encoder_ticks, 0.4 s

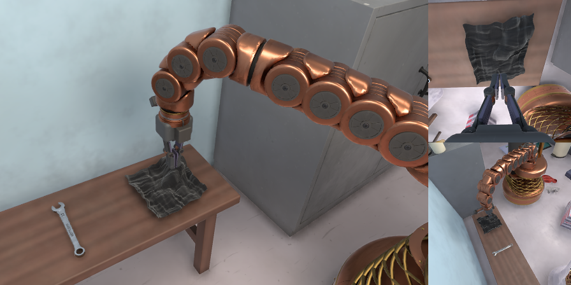R joints 43 25 4 2 -2 32 30, 523 -545 434, 0 0 -100, -99 -15 0, 3. Torso joints 117. Camera 779 65 1023, -40 -67 -62, -89 45 9
2536,2335,2095,2071,2026,2413,2391,3,117

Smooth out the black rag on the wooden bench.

2512,2339,2114,2073,2019,2406,2486,6,117
